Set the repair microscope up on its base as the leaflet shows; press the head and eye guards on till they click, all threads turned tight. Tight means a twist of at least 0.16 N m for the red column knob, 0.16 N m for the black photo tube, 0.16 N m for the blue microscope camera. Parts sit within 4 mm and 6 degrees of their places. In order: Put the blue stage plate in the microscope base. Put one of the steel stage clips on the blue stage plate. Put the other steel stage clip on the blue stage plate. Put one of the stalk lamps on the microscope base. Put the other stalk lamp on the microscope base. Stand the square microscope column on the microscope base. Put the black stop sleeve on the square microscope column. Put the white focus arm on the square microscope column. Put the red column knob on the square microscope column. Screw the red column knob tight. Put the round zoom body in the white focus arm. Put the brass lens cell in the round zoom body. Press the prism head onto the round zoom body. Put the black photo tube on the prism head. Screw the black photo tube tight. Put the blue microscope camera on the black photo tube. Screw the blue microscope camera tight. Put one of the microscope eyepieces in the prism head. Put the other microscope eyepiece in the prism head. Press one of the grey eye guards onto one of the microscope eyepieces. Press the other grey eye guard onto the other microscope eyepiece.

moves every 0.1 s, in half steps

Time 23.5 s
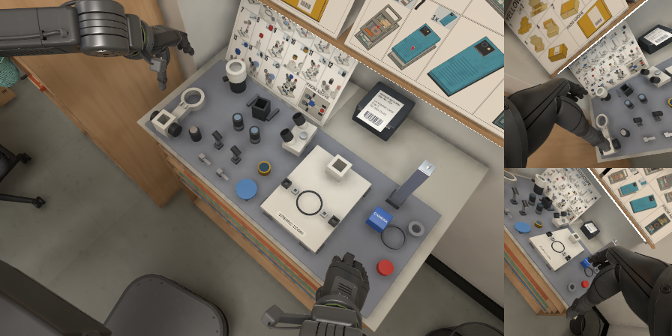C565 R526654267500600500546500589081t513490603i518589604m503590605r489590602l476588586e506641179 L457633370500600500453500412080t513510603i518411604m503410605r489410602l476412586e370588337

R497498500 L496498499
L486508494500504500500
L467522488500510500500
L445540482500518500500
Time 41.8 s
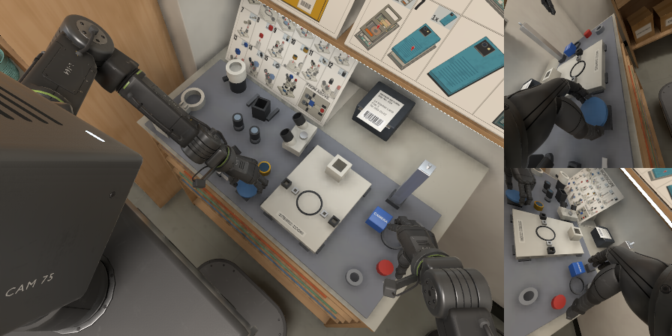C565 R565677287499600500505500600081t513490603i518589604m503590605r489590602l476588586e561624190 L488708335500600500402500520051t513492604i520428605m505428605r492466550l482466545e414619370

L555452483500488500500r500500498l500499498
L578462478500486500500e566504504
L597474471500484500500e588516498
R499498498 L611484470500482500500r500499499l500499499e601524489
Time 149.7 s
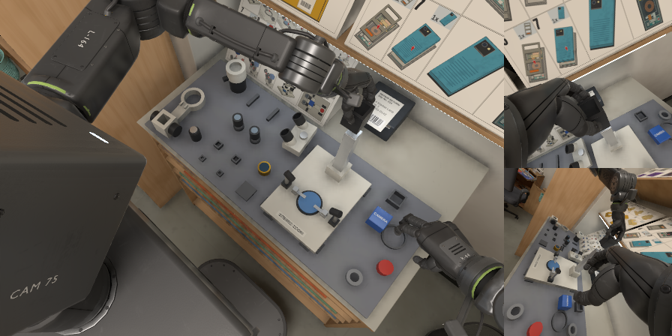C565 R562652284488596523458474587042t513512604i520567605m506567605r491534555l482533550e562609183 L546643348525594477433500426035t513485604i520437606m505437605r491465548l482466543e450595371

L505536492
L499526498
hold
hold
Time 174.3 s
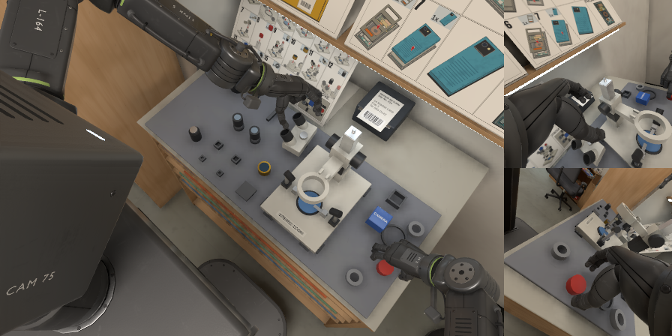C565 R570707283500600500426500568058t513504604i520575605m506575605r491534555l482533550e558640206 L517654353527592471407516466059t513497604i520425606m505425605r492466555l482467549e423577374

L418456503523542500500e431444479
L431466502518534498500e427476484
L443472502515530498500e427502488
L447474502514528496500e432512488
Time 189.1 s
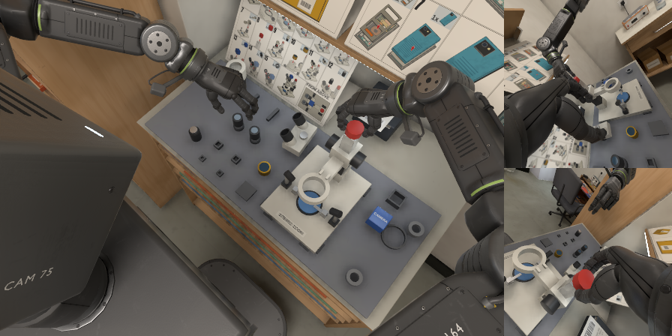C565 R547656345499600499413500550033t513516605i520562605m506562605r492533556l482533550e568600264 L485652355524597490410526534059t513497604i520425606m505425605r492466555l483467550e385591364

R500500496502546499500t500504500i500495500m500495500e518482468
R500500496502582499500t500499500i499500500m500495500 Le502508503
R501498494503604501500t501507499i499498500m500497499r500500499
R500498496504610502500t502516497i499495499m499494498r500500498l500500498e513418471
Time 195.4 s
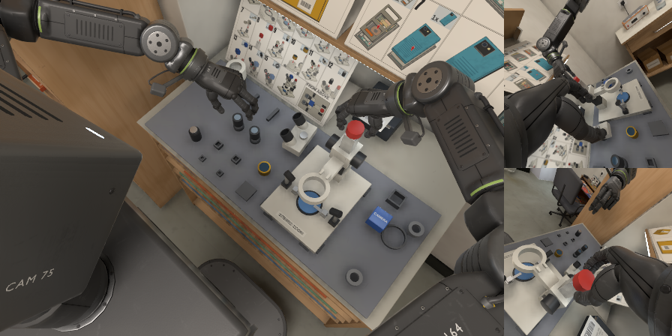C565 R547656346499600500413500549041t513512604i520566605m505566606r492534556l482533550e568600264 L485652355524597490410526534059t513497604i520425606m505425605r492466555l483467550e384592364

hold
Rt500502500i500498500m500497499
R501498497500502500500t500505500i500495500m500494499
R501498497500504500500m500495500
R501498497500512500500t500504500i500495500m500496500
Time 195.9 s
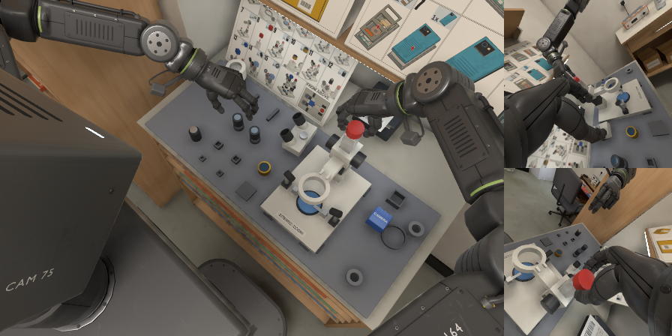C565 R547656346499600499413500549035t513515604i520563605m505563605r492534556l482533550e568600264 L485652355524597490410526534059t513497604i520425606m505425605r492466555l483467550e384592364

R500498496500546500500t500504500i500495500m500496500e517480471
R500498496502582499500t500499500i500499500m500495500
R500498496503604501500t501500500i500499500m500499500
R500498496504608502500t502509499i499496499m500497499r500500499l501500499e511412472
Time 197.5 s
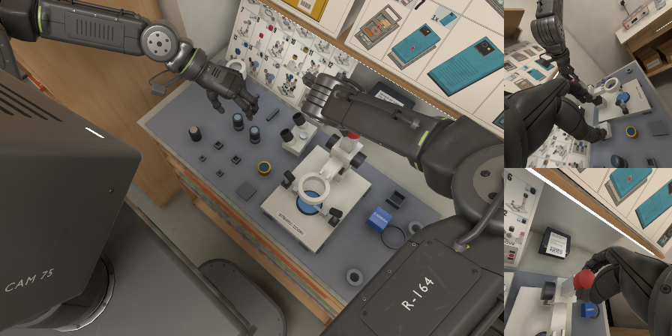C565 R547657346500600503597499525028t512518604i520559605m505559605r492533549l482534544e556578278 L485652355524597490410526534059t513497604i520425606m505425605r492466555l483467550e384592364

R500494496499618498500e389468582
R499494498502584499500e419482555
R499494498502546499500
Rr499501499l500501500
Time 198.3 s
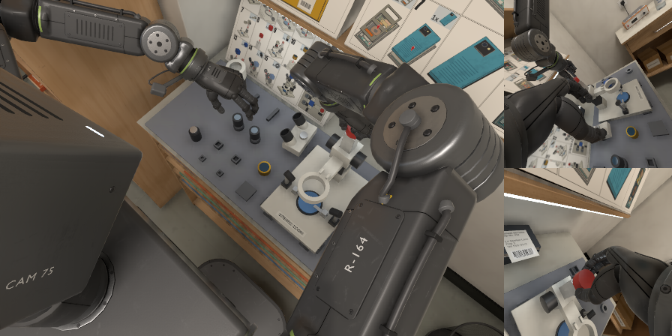C565 R548657346502600503595499470029t513518604i520559605m505559605r491535547l482535543e541573289 L485652355524597490410526534059t513497604i520425606m505425605r492466555l483467550e384592364

hold
R499494494
hold
R499494494
Rt502517496i498491498m500492497
Rt501515497i498492498m500493498
hold
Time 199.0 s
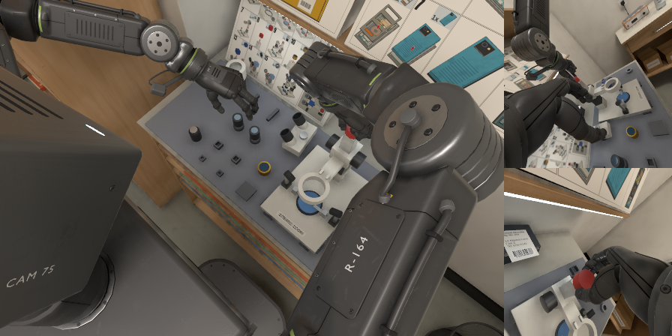C565 R547656345502600503595499470029t512518604i520559605m505559605r492536547l482535543e541573289 L485652356524597490410526534059t513497604i520425606m505425605r492466555l483467550e384592364

hold
R500496496500498500500t501508499i500496499m500496499
R500496496500488500500t501500500i501500500m500500499
R500496496499454498500t500499500i500501500m500501500e535502476
R501496497499418498500t500499500i500502500m500502500
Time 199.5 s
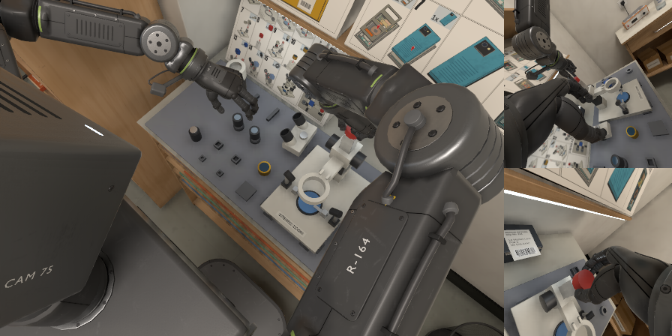C565 R547656345502600503598498479032t513516605i521560606m505560605r492536547l482535543e543572288 L485652356524597490410526534059t513497604i520425606m505425605r492466555l483467550e384592364

R500498496499390498500t499498500i499502500m500502500
R500498496498380501500t499498500i500503500m500503500e584504427
R499500494498376501500t500496500i500505500m500505500r500500502l500499502e601536412
R500500496500376500500t500498500r500499503
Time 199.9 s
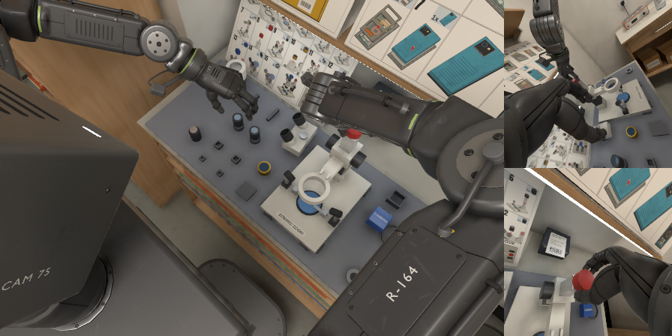C565 R547656345500600502590499543038t512514605i520564606m505564606r492536547l482535543e556572276 L485652355524597490410526534059t513497604i520425606m505425605r492466555l483467550e384592364

R502498496502376499500r500498506l501498504
R500498496502376499500m501501500l500500503
R499498494500376500500r500500503l500499504e546514430
R499498494500378500500r500500502l500499503e535516446
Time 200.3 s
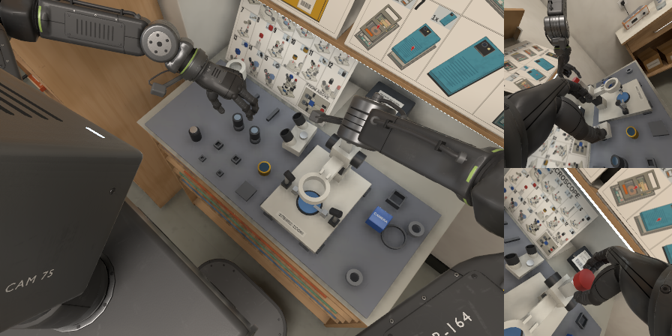C565 R547656345500600501547499588041t513512605i520566606m505566606r492534553l482534547e566575263 L485652355524597490410526534059t513497604i520425606m505425605r492466555l483467550e384592364

R502498496500388500500r500500502
R503496501503402501500e517526478
R502496503504412500500e525572473
R501496502504406502500r500500501
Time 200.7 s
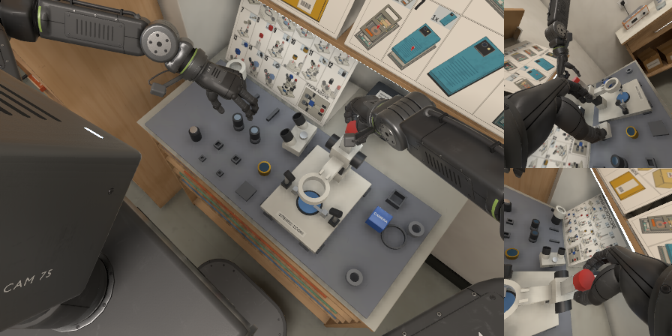C565 R547656345500600500479500598041t513512605i520566606m506567606r492534555l482533550e570579258 L485652355524597490410526534059t513497604i520425606m505425605r492466555l483467550e384592364

R502498496501394502500
R501498494499382503500
R498498497502382503500
R496498498502412503500
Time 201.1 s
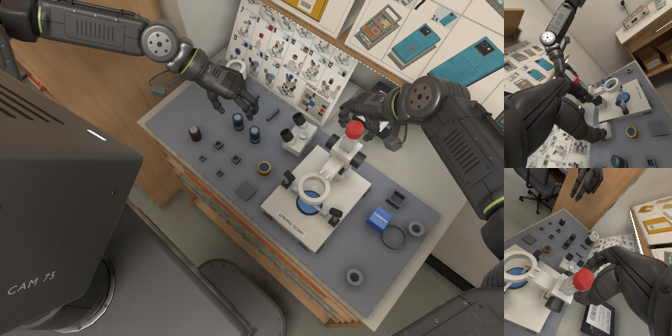C565 R548656345501600499431501572041t513512605i520566606m506567606r492534555l482533550e570597260 L485652355524597490409526534059t513497604i520425606m505425605r492466555l483467550e384592364

R494498499502450503500
hold
R500498496
hold
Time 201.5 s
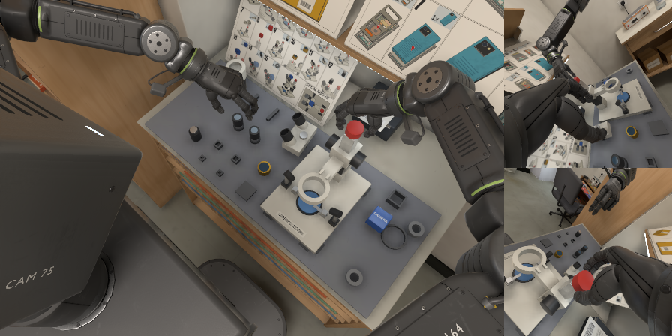C565 R547656345499600500413499548041t513512605i520566606m506567606r492534555l482533550e568600263 L485652356524597490410526534059t513497604i520425606m505425605r492466555l483467550e384592364

hold
R501500497500502500500t500505500i500495500m500494500
R499500498500504500500
R498500497500506500500t500505500i500494500m500494500
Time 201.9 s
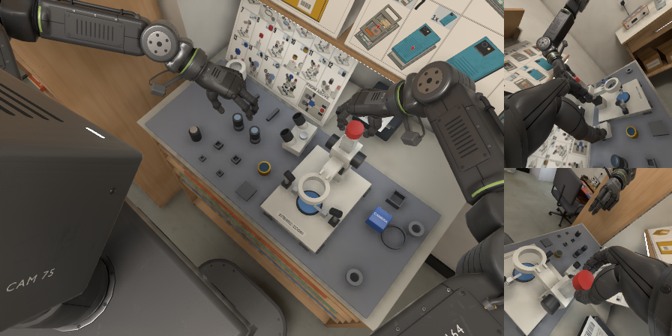C565 R547656345499600500413499549037t513514605i520564606m506564606r492534555l482533550e568600263 L485652355524597490410526534059t513497604i520425606m505425605r492466555l483467550e384592364

R500500496500512500500t500505500i500494500m500494500
R500498496500544500500t500500499i500494500m500499500e516480469
R502498496502580499500t501504499i499498499m500497499
R502498496502604499500t502513497i499495498m499494497r500500498l500500499
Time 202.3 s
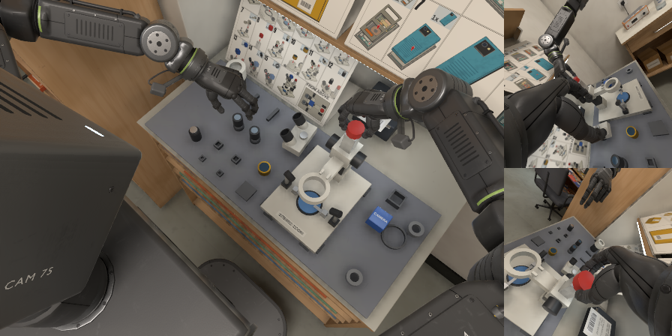C565 R547656345500600499426500567031t512516604i520558606m506561606r492534555l482533550e570597259 L485652356524597490410526534059t513497604i520425606m505425605r492466555l483467550e384592364

R501498494503610501500t503521495i499493498m499490496l501500498e511410472
R499498494504606502500t503522495i499491498m499489496r500500497e498404492
R497498495505598504500t502520495m500488496l501501498e496440498
R497498495505594504500i499490498r500500498l501500498e498488501
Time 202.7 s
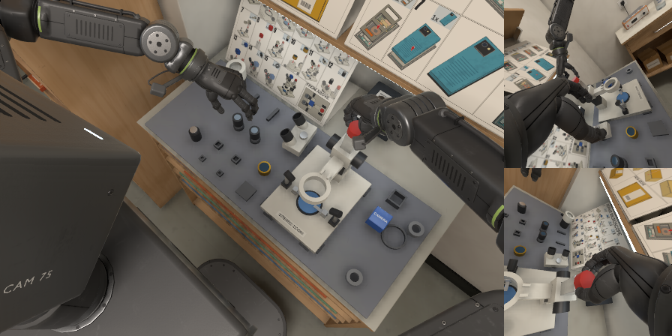C565 R547656345500600500479500598028t513519604i520559605m505561605r492534553l483533548e571584256 L485652355524597490410526534059t513497604i520425606m505425605r492466555l483467550e384592364

R498498497504602502500r500500498
R501498497505614501500r500500498l500500498
R502496499504622500500
R502496499504624500500r500500498l500500498e466514568
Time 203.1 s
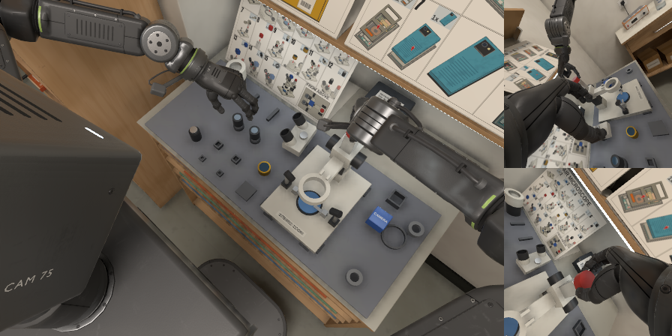C565 R547656345499600502540499592028t512519604i521558605m506561605r492534551l482533545e571587258 L485652355524597490410526534059t513497604i520425606m505425605r492466555l483467550e384592364

R499498498503626501500e449482585
R498498497502626499500e424446603
R500498496502626499500r500501498l500501499e404428608
R500498496499626498500e387428607
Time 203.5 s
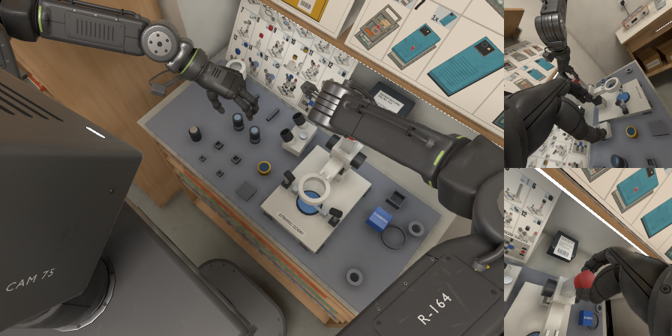C565 R547656345499600504591499542028t512519604i521558605m506561605r492534549l482533544e560581274 L485652355524597490409526534059t513497604i520425606m505425605r492466555l483467550e384592364

R500498496499626498500e382448598
R499496494499618498500e383464585
R497496495502584499500
R497496495502546499500r499501499l500501499e451490530
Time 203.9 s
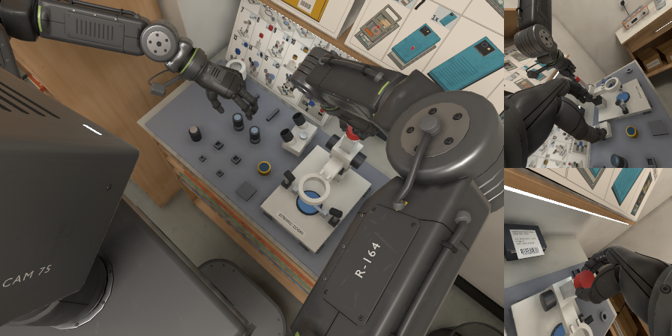C565 R547656346502600503597499477028t513519604i521558605m506561605r492534548l482534543e543573287 L485652356524597490410526534059t513497604i520425606m505425605r492466555l483467550e384592364

R497496495500518500500
hold
hold
hold
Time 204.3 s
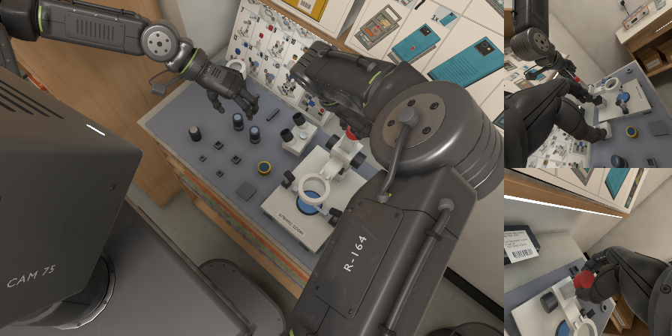C565 R547656346502600503595499469028t513519604i521558605m506561605r491535547l482535543e540572289 L485652356524597490410526534059t513497604i520425606m505425605r492466555l483467550e384592364

R497498495498496501500t501510498i499495499m499494498
R499498494498486501500t500499500i500499500m500499500e513506494
R499498494497454499500i500501500m500501500e539508476
R499498494499418498500t500498500i500501500m500502500
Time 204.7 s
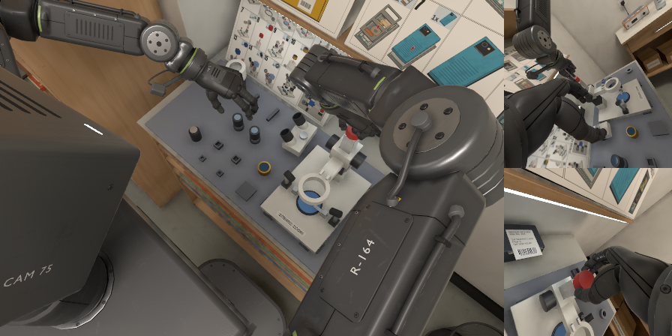C565 R547656345502600503598498478031t514517604i521560606m506562606r491535547l482535543e543572288 L485652356524597490410526534059t513497604i520425606m505425605r492466555l483467550e384592364

R500498496499392498500t499498500i500502500m500502500
R500498496500380500500t499498500i500502500m500503500e583504428
R497500495498376501500t499495500i500506500m500504500r500500502l500499503e602534410
R500500496500374500500t499497500i499505500m500503500r500499503
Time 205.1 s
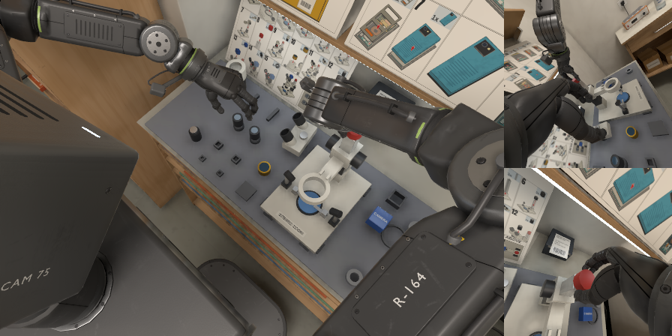C565 R547656345500600502586499550039t513513605i521564606m506566606r491535548l482534544e555572277 L485652355524597490410526534059t513497604i520425606m505425605r492466555l483467550e384592364

R502498496500374500500r500499507l500498505
R501498497502374499500r500499505l500499503e559514420
R500498496500374500500e548516429
R499498494500376500500r500500502l501500501e533512447
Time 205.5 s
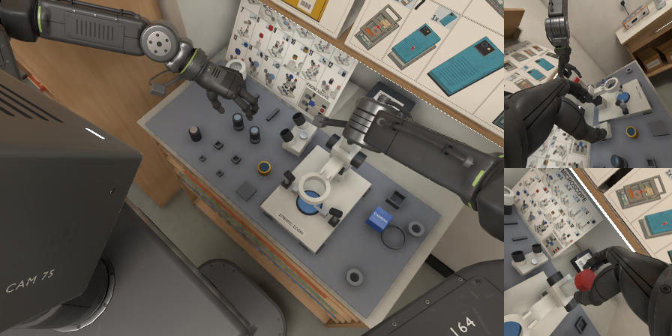C565 R547657345499600500530500595041t512512604i520566606m506566606r491534554l481533548e566575263 L485652355524597490410526534059t513497604i520425606m505425605r492466555l483467550e384592364

R502498496502388499500r500500502l501500501
R503496501504402500500l501500501e515520479
R503494505504412500500l500500501e527576472
R504494502503406501500l500500502
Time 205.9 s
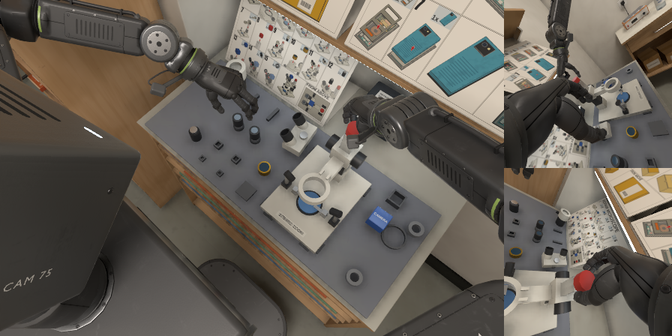C565 R547656345501600500473500596041t512512604i520566606m506567606r491534555l482533549e570579258 L485652356524597490410526534059t513497604i520425606m505425605r492466555l483467550e384592364

R503498498501394502500
R503498493500382504500
R500498496502382503500
R496496498502412503500
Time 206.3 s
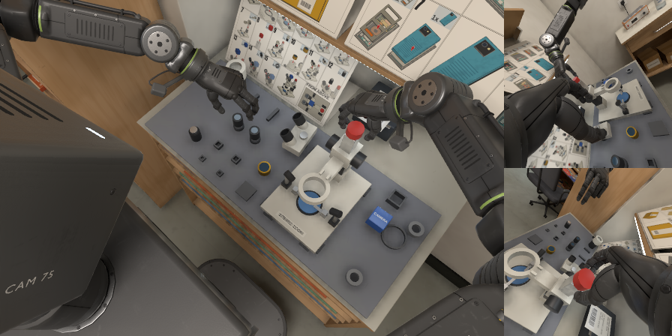C565 R548656345500600499420500560041t512512604i520566606m506567606r491534555l482533550e570597260 L485652355524597490409526534059t513497604i520425606m505425605r492466555l483467550e384592364

R494498499502450503500
hold
hold
hold
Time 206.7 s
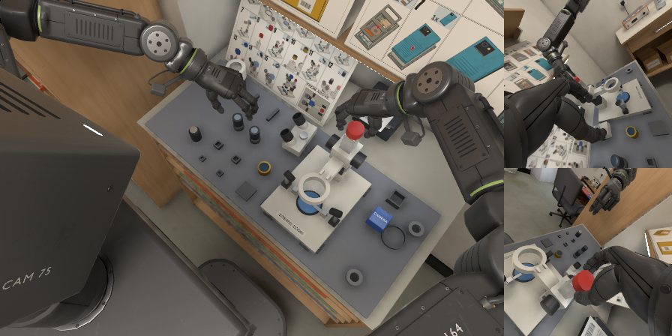C565 R547656345499600500412499548041t512512604i520566606m506567606r491534555l482533550e568600263 L485652355524597490410526534059t513497604i520425606m505425605r492466555l483467550e384592364

hold
Rt500505500i500494500m500494500
R501498497499504498500
R500498496501506497500t500505500i500494500m500494500
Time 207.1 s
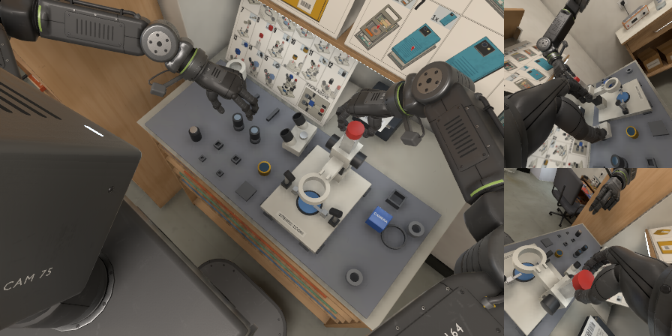C565 R547656345499600499413500549033t512516605i520561606m506562606r491534555l482533550e568600264 L485652356524597490410526534059t513497604i520425606m505425605r492466555l483467550e384592364

R500498496502514499500t500504500i500493500m500494500
R500500496500544500500t501500500i500497499m500499499e516482469
R501500497501580502500t501508498i499495498m499496498r500500499l500500499
R502500496501602502500t503517496i499493498m499493497r500500497l501500498e524436455 Le503498501
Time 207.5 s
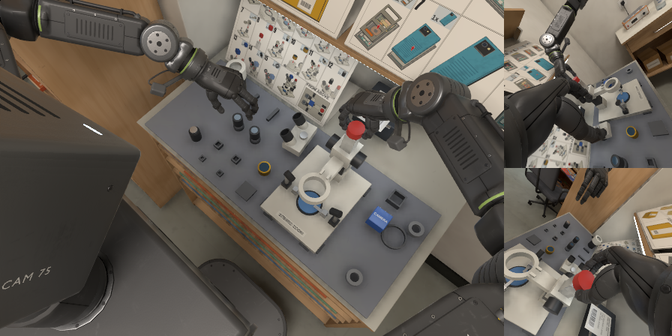C565 R548657346500600499431501573031t512516604i520559605m505560605r491534555l482533550e570597259 L485652355524597490410526534059t513497604i520425606m505425605r492466555l483467550e384592364

R500498496504610502500t503523494i498490498m499490497
R499496494504606502500t503521495l501500498e498402492
R496498493504598502500i498488497m500490497r500500498l501500498e497440495
R496498493502594503500r500500498e499488498
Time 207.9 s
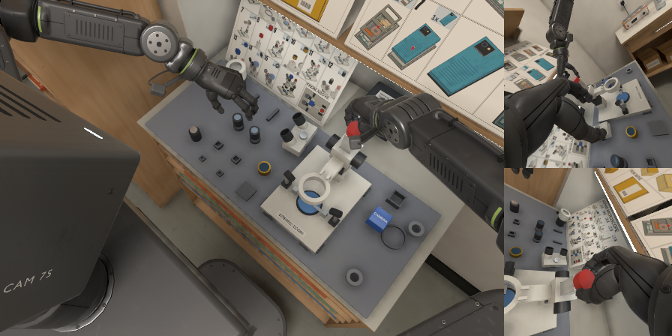C565 R548657345500600500479500598029t512518604i520560606m505560605r492534553l483533548e571584256 L485652355524597490410526534059t513497604i520425606m505425605r492466555l483467550e384592364

R498498497504602502500r500500498l500500498
R499498498505614501500
R499496498504622500500t504520495r500500498l500500498e480526548
R499496498504624500500e466512568
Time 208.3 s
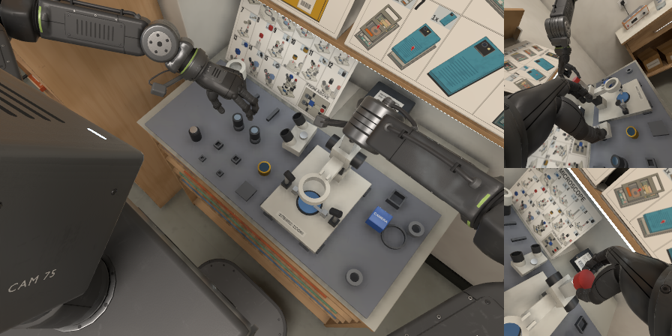C565 R547657345499600501540499592029t511518604i520559605m505560605r492534550l482533546e571587258 L485652355524597490410526534059t513497604i520425606m505425605r492466555l483467550e384592364

R499498498502626499500e447482589
R497498499502626499500r500501498l500501498e424448603
R498498497501626497500e404430608
R500498496501624497500e387428607
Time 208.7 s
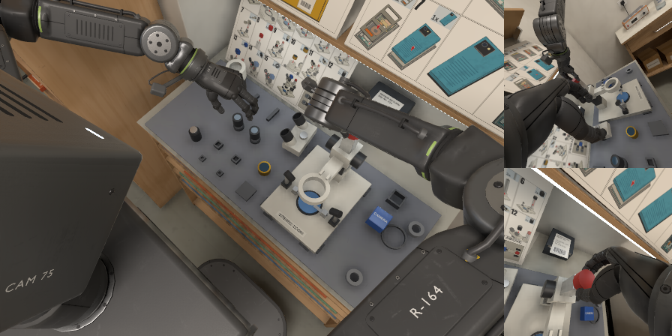C565 R547657345500600503594499533029t512518604i520559605m505560605r492534548l482534543e560581274 L485652355524597490410526534059t513497604i520425606m505425605r492466555l483467550e384592364

R501496497499626498500e384448597
R501496497499620498500e387468583
R499496498502586499500t504520494r500501499l500501500e415482557
hold
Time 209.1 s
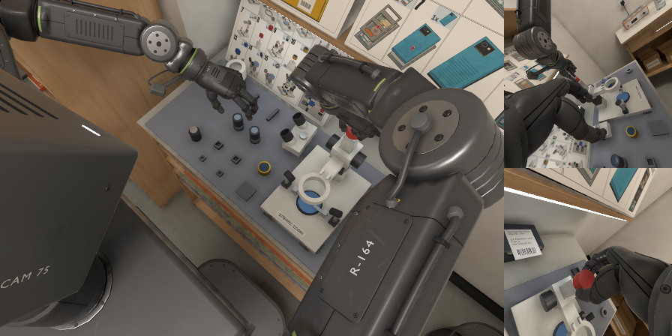C565 R547657345502600503597499476029t512518604i520559605m505559605r492535548l482534543e543573288 L485652356524597490410526534059t513497604i520425606m505425605r492466555l483467550e384592364

hold
hold
hold
hold
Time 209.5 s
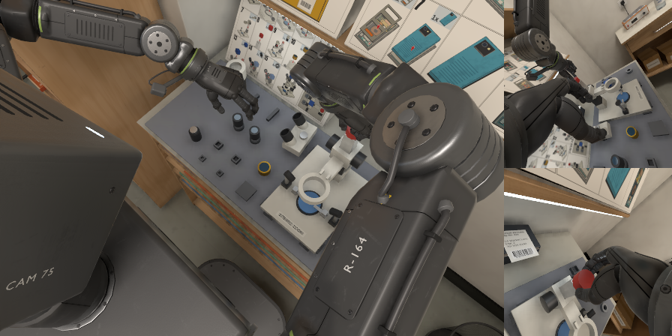C565 R547657345502600503595499470029t513518604i520559605m505559605r492535547l482535543e541573289 L485652355524597490410526534059t513497604i520425606m505425605r492466555l483467550e384592364

R500496496499496498500t501511498i499494499m500495499
R500496496497486499500t499500500i500499500m500499500e511506495
R501498494497454499500t500499500i500501500m500501500e539506476
R501498494500418500500t500499500i500501500m500502500
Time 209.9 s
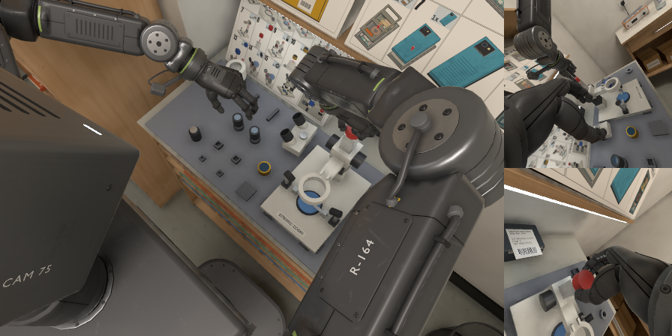C565 R547657345502600502599498485032t513516604i520561606m505560605r492535547l482535543e543573288 L485652356524597490410526534059t513497604i520425606m505425605r492466555l483467550e384592364

R501498494500392500500t500499500i500502500m500503500
R498498497500380500500t500498500i500502500m500503500e581504429
R498498497500376500500t499495500i500505500m500505500r500500502l500500501e600536411
R498500497500376500500t500497500r500499503l500498504
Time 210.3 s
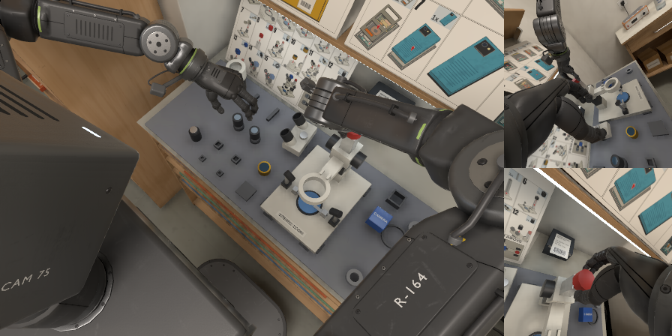C565 R547656345500600502586499551039t513513604i520565606m505565606r492535548l482535544e556573276 L485652355524597490410526534059t513497604i520425606m505425605r492466555l483467550e384592364

R502498496502376499500r500498504l500499503
R500498496502376499500r500499505e559516420
R500498496500376500500l501499503e545514432
R499500494500378500500r500500503e533512447
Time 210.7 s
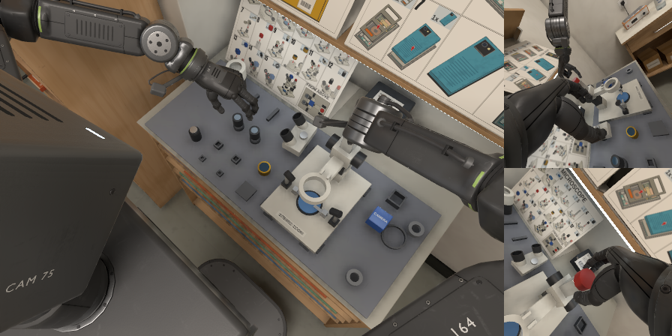C565 R547657345500600501530500595042t513512604i520566606m505566606r492534553l482533547e566576263 L485652355524597490410526534059t513497604i520425606m505425605r492466555l483467550e384592364

R502498496500388500500e516500472
R503496501503402501500r500500502l500500502e515522479
R503494505504412500500e523568476
R502496503503406501500
